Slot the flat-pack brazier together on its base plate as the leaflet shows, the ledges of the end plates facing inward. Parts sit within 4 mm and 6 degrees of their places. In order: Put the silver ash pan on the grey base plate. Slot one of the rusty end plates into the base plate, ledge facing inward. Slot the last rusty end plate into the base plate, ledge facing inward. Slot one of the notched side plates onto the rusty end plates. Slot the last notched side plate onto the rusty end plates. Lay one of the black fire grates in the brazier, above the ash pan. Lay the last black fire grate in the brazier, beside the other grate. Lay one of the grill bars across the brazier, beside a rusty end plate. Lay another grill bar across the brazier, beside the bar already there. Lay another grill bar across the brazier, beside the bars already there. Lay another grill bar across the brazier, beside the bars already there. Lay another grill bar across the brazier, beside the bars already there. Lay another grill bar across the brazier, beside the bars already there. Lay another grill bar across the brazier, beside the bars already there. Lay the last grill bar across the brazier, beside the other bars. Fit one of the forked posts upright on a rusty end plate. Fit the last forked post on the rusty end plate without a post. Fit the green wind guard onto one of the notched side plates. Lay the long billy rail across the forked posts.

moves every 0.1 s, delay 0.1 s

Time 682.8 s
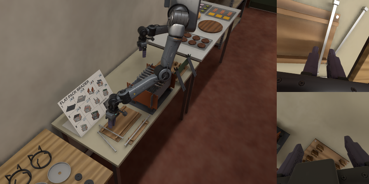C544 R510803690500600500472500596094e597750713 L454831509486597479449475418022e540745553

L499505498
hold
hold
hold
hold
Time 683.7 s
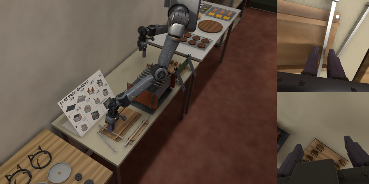C544 R510803690500600500472500596094e597750713 L453838507486597479447474419022e534742550

L499509498
hold
hold
L500499500500500499478
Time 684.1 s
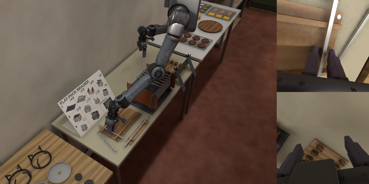C544 R510803690500600500472500596094e597750713 L452842506485597478447474419022e529740550

hold
R500500500
hold
hold
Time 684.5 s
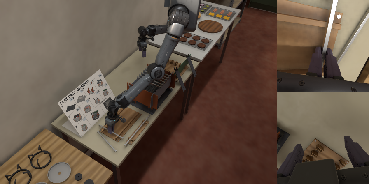C544 R510803690500600500472500596094e597750713 L452841506486597478446475419007e529740550

hold
hold
hold
L501489504500500501500
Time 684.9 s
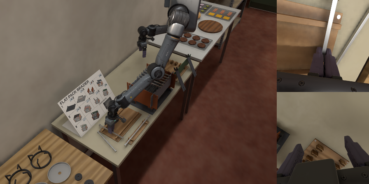C544 R510803690500600500472500596094e597750713 L452841506486597478446475419007e529740550

L502477509
L505472521499500504500
L506470533498500507500
L509471540496500510500
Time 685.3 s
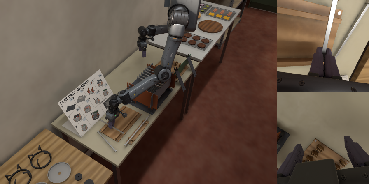C544 R510803690500600500472500596094e597750713 L453831513482596477448471420007e540745552

L508472541495500513500
L508473543496501513500e547505507
L509474544496501512500e542500501
L511474544496501511500e536495493
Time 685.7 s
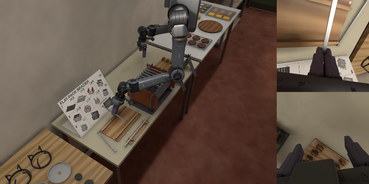C544 R510803690500600500472500596094e597750713 L458818532465589471454457422007e563750556

L515474542497501509500
L519475541499501506500
L522475539500501503500
L526475536502501500500
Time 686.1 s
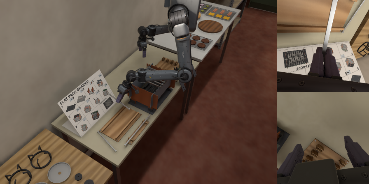C544 R510803690500600500472500596094e597750713 L465807551454583469459449424007e577746551

L531475534504501497500
L535476532505500493500
L537477529506500490500
L539477526508501487500
